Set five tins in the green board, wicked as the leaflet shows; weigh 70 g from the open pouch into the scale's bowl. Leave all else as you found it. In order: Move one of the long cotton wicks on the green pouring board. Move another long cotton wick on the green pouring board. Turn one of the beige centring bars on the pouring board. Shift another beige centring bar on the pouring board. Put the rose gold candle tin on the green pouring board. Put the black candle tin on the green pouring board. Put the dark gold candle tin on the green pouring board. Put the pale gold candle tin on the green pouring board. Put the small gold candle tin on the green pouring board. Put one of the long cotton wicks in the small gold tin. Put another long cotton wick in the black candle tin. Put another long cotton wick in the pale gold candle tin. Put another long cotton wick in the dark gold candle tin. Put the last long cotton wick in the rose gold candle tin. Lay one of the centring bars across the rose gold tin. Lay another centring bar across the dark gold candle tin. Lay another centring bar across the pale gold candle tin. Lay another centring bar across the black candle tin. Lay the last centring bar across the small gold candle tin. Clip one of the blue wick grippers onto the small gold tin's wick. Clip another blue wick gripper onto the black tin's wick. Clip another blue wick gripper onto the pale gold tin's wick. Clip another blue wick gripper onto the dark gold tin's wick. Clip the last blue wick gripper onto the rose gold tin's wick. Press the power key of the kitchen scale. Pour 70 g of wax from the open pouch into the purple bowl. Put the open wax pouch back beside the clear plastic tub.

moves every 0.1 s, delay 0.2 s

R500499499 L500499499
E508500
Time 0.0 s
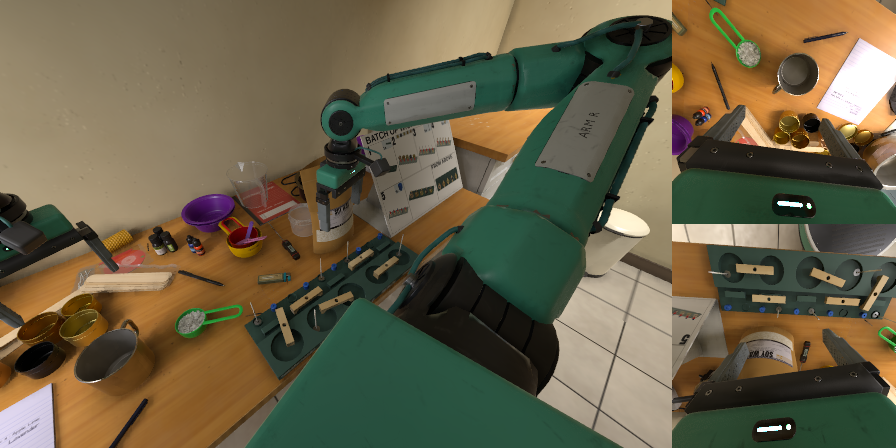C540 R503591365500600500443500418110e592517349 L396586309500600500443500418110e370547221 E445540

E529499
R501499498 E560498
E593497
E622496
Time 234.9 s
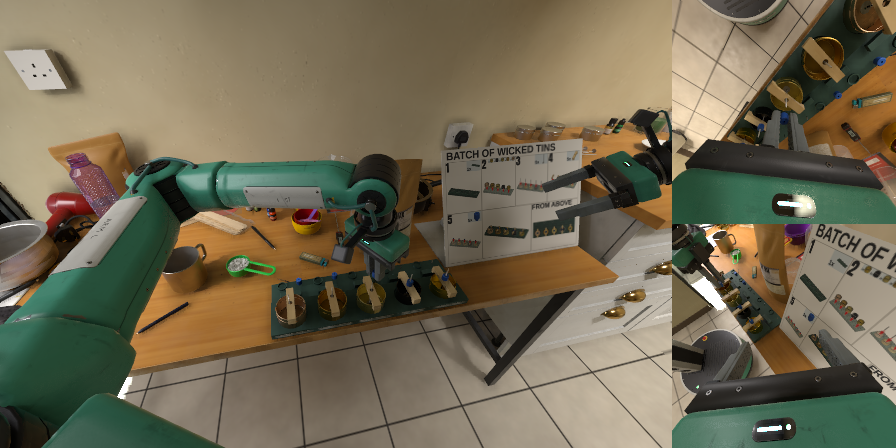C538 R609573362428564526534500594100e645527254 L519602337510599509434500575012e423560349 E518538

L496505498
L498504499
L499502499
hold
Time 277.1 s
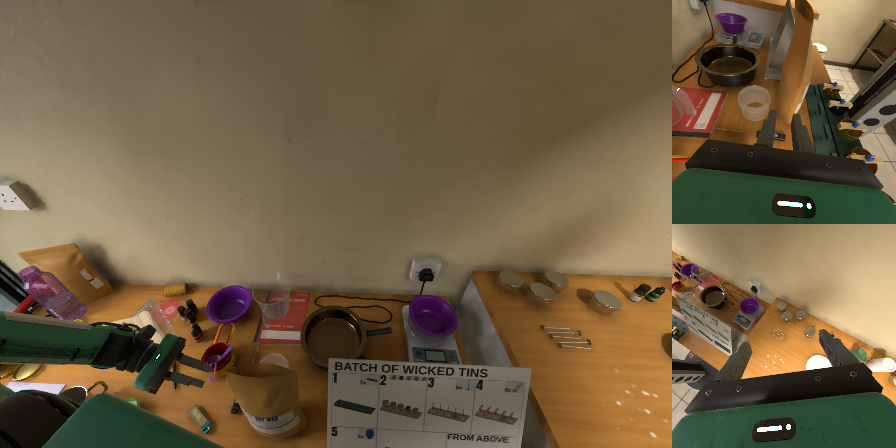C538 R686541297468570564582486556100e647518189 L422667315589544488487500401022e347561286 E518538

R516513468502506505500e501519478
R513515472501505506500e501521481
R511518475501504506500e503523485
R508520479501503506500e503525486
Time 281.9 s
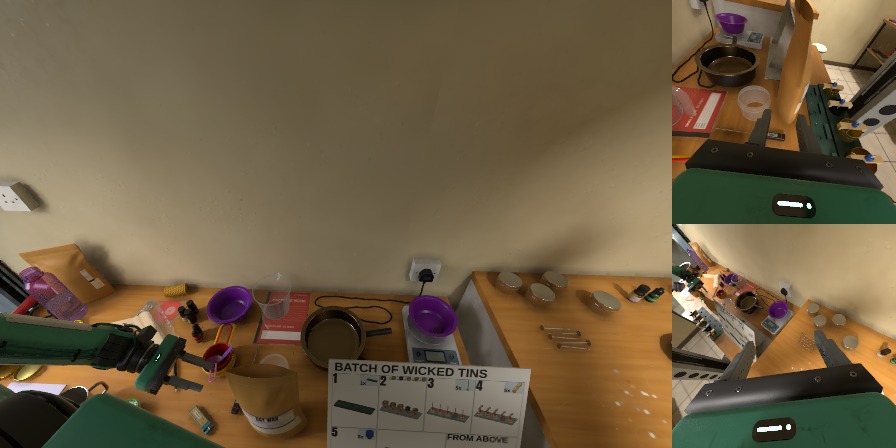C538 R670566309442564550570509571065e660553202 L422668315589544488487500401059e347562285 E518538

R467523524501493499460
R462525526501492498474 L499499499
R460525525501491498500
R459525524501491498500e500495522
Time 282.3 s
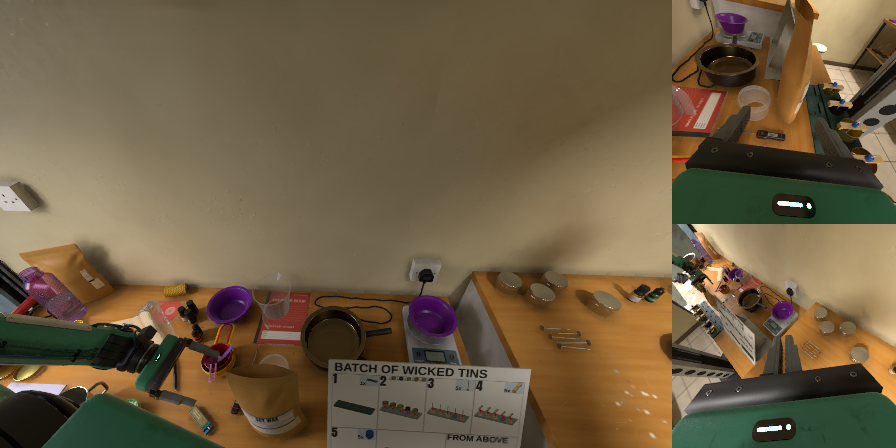C538 R658575318438565545563507577000e660553207 L422668314589544488487500401096e347562285 E518538

R458526525501491498500
R459526526502491498500
R460528527501491499500
R460528525501491499500
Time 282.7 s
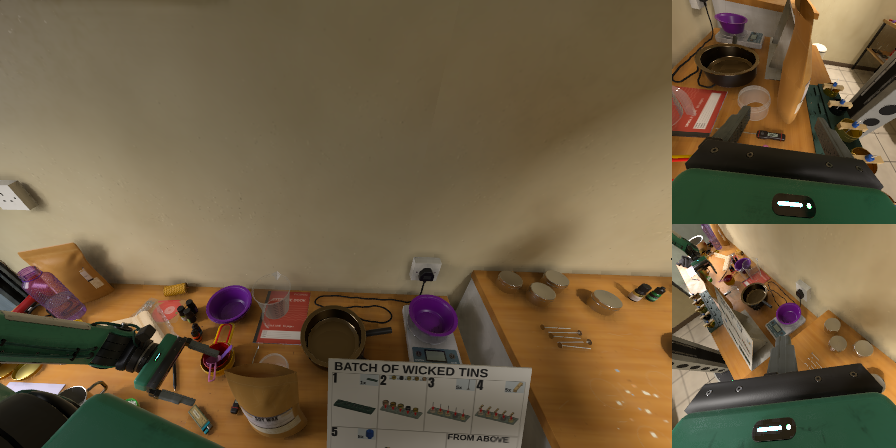C538 R640585330434566537552504585000e660551217 L422667314589544488487500401096e348561286 E518538

R459528523501491499500
R458527520501491498500e495501533
R457526519501491498500e493499534
R458525515501492496500
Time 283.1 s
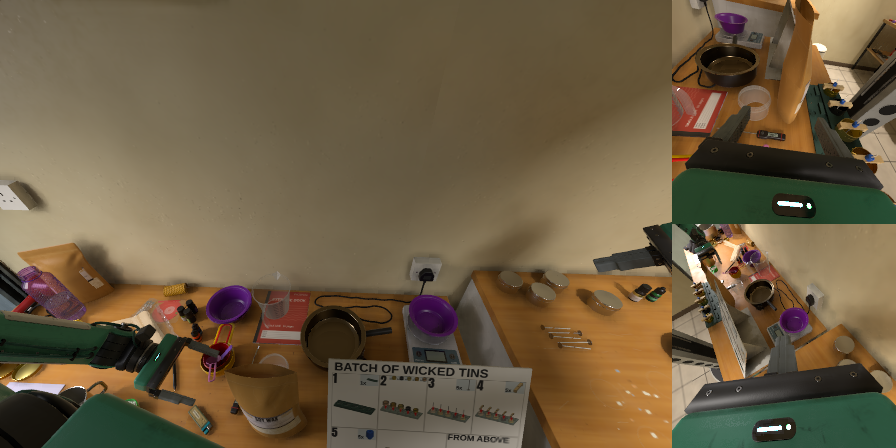C538 R625596339431567529541503591000e659552228 L422667314589544488487500401096e348561285 E518538

R459526511500492494500
R461526506499492489500
R462529502498493485500
R463528499497494483500
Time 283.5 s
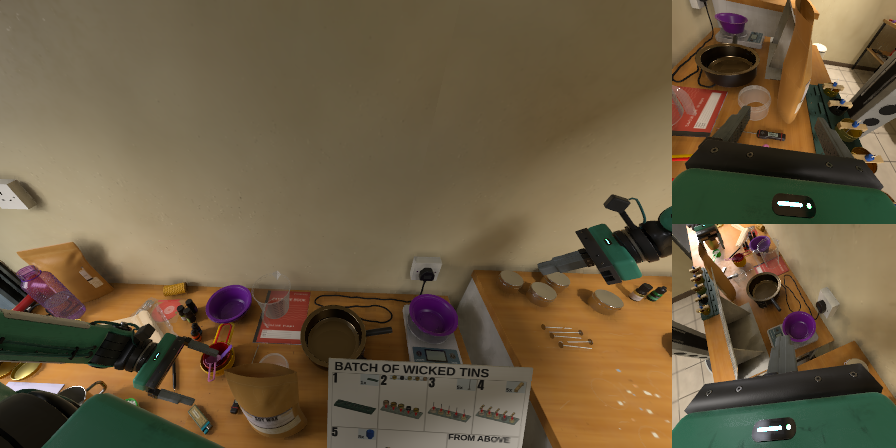C538 R607607345433571521530500595000e656552240 L422666314589544488487500401096e348560286 E518538

R464528495497493482500e486484531
R464527491497493482500e484481531
R464527487497493483500e481482533
R467528486497493483500
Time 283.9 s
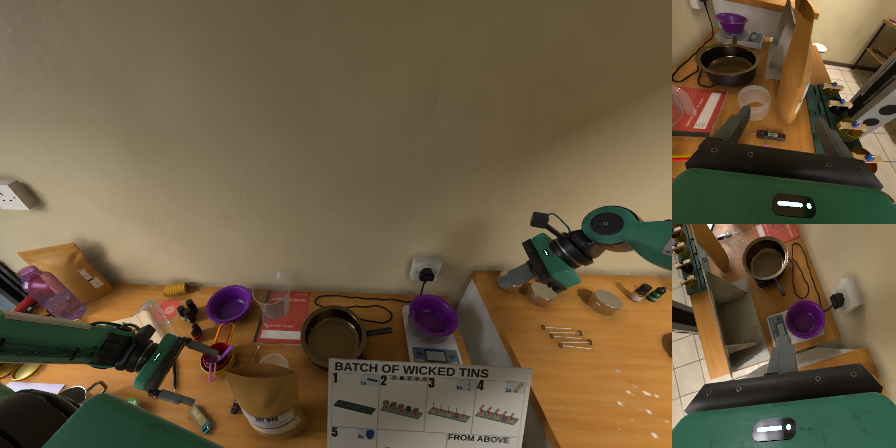C538 R590622344454588510518498598000e650546256 L422667314589544488487500401096e348561285 E518538

R471531486497493483500 L501499498
R476536487497494484500 L505503495500499499500
R481541489498495487500e481514531 L510506490500498498500
R488547491499497493500 L514509486500497498500
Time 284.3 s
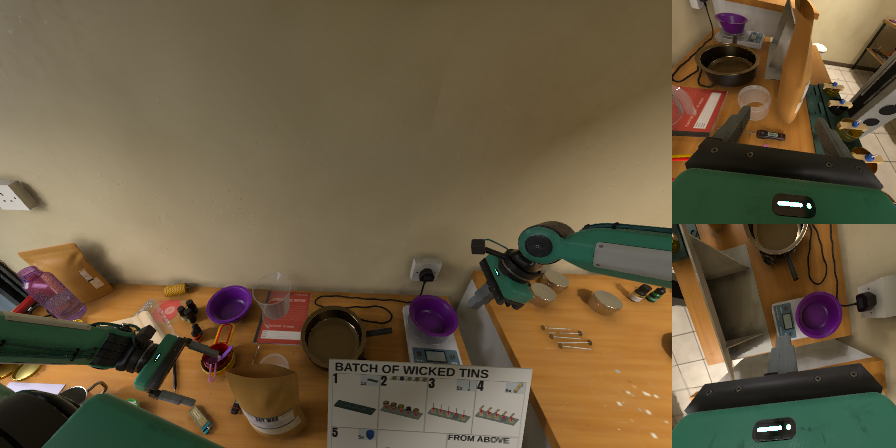C538 R577636339476597503508499600000e641541270 L423668314589543488487500401096e348562285 E518538

R494552492 L515510485500497498500
R502554495 L515511484500497497500
R506554498e499542506 L514511484500496497500
R505552499e496542506 L513511485500497498500
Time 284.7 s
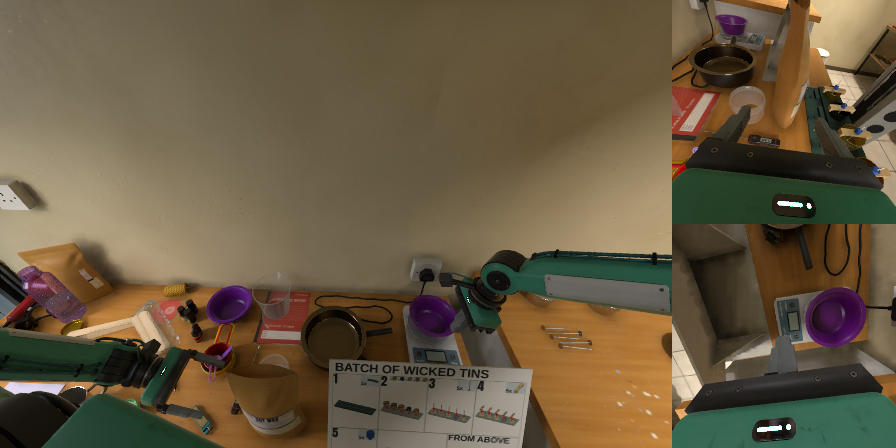C538 R574657336482598501505500600000e637554277 L429673308591540492491500400096e347568282 E518538

R505548499 L511509487500498498500
R504538499 L507505492500498499500
R504526498
R503514498
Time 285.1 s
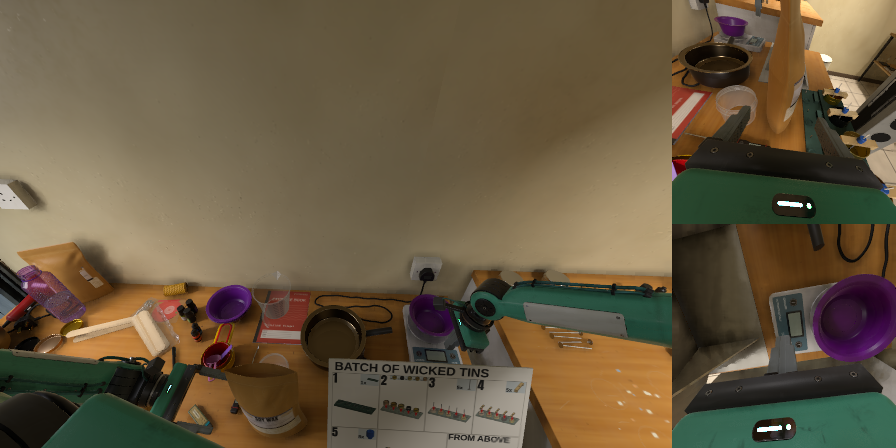C538 R576677336482598501505500600000e636568279 L433676303593537496495500400096e347574279 E518538

R502507498
hold
hold
hold
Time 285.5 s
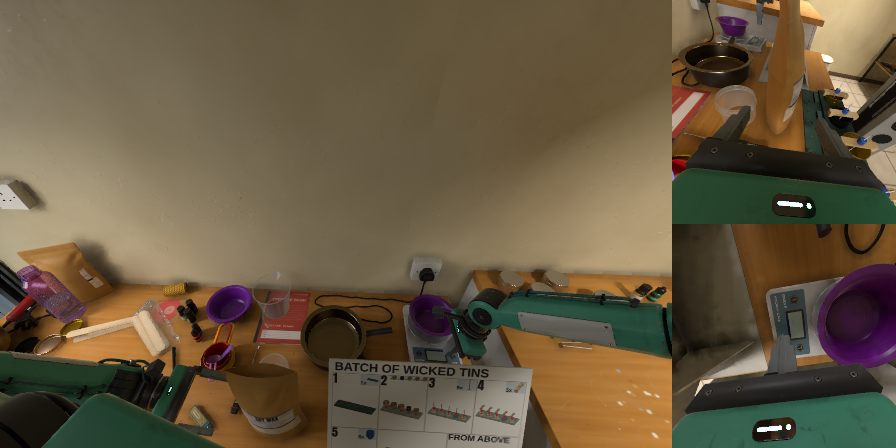C538 R576682336482598501505500600000e635571279 L433676303593538496496500400096e347574279 E518538

hold
R501499499
R503499498
hold
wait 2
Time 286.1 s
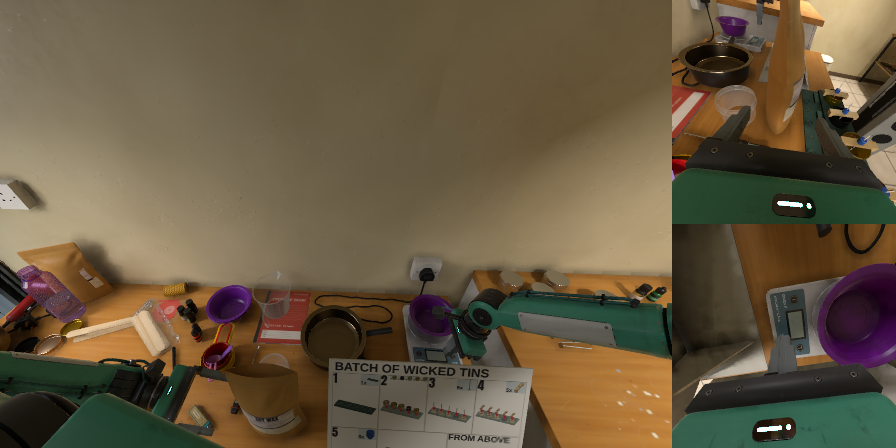C538 R577681336482598501505500600000e635571279 L433676303593538496496500400096e347574279 E518538

R487505507500500494500
R474513514499500489500e467514531
R468523515499500489500e461523532
R472530511500500491500
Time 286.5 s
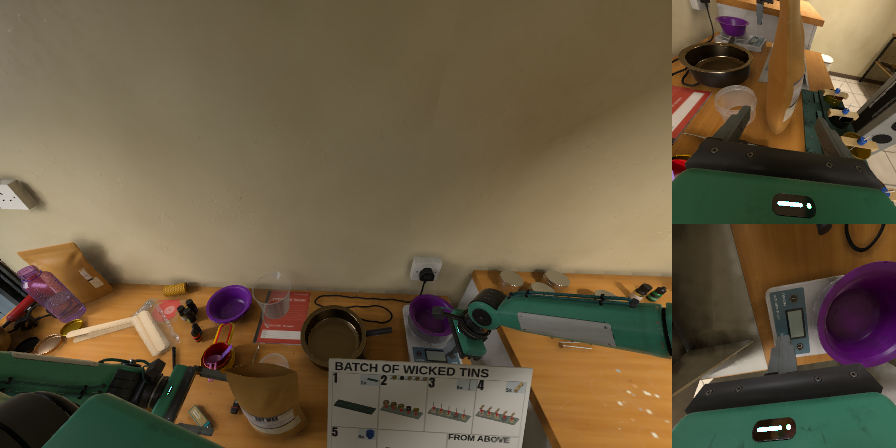C538 R575682337485599501505500600000e633571282 L433676303593538496496500400096e346574280 E518538

R483529506
R494524502
R501518500
R500513499500500500500
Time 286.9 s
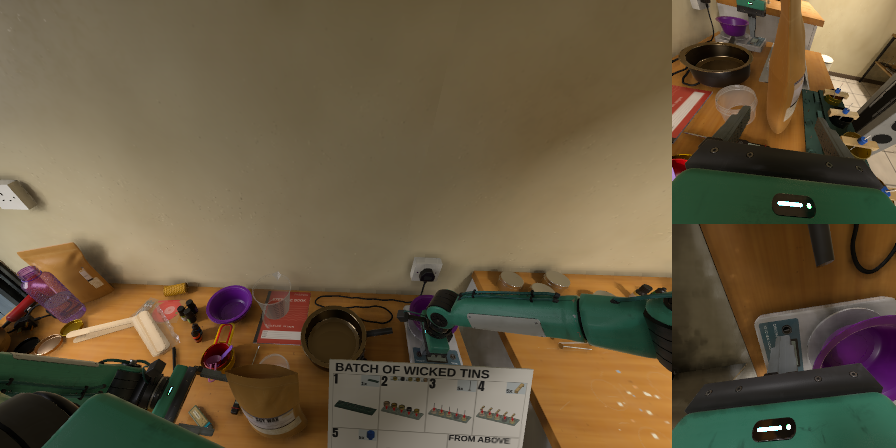C538 R564695342498600500505500600000e618582292 L434677303593537496496500400096e347574279 E518538

R500507499
hold
hold
R500502499
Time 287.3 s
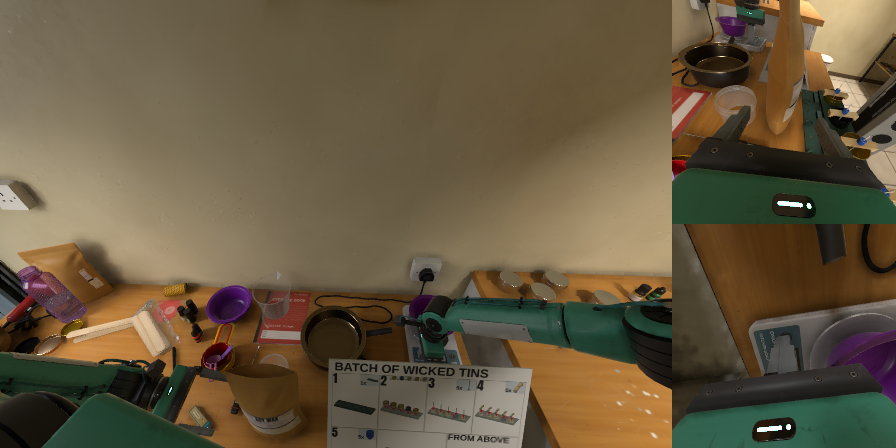C538 R564700343498600500505500600000e617585293 L433676303593538496496500400096e347574279 E518538

R500500499 L502499499500500500504
R500492499 L511501498500500498500
R502482499e505486500 L521503498500499496500
R510475496501501501500 L528504497500498495500
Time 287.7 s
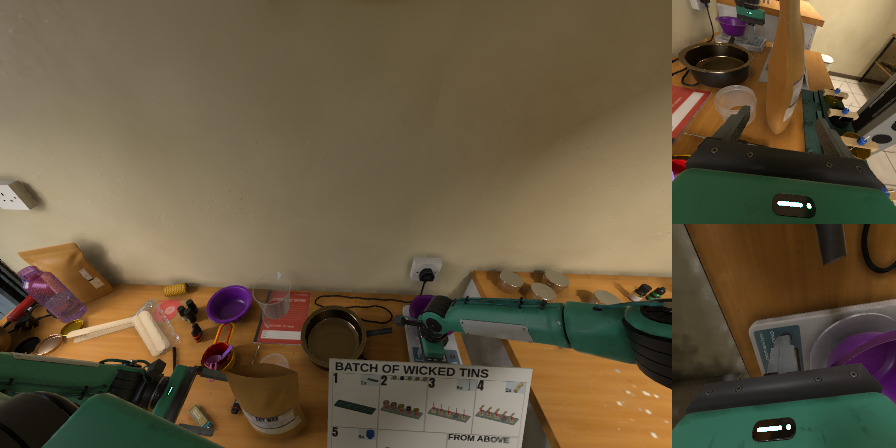C538 R564699343498600500505500600000e617584292 L434677303593537496496500400100e347576278 E518538

R518475492501502502500 L530505496500498494500
R526484488500503504500 L533505496500499494500
R530493488500504505500 L534506497500499494500
R532500487500505505500e524498478 L532507499500499495500
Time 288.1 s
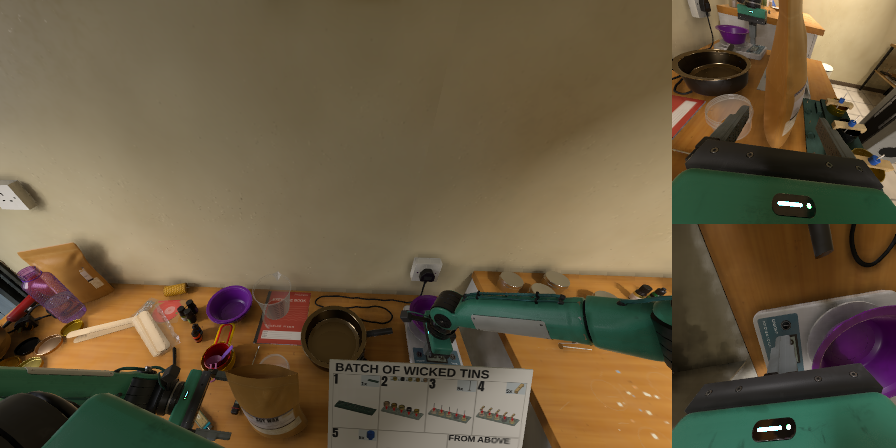C538 R569690341496600501507499600000e626578287 L446679302596529498498500400100e349589273 E518538

R532501488500505505500 L530510499500499495500
R525500490501504505500 L526510498500500495500
R518500492501503504500 L522508497500500496500
R511499495 L513504498
